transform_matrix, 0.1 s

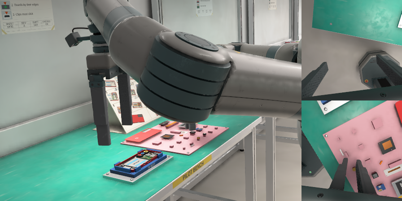R 482 -295 67, 0 1 -100, 58 -81 -1, 22. L 528 320 246, 0 0 -100, 0 -100 0, 128. Camera 233 1052 476, 27 -94 -22, -96 -26 -7
right matrix: 0.812 0.583 0.002 0.482 0.583 -0.812 0.008 -0.295 0.006 -0.005 -1.000 0.067; gripper: 0.022
left matrix: 1.000 0.000 -0.002 0.528 0.000 -1.000 0.000 0.320 -0.002 0.000 -1.000 0.246; gripper: 0.128

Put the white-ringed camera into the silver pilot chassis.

right matrix: 0.673 0.739 -0.003 0.462 0.739 -0.674 0.000 -0.336 -0.003 -0.002 -1.000 0.065
left matrix: 1.000 0.001 -0.004 0.529 0.001 -1.000 0.000 0.321 -0.004 0.000 -1.000 0.246
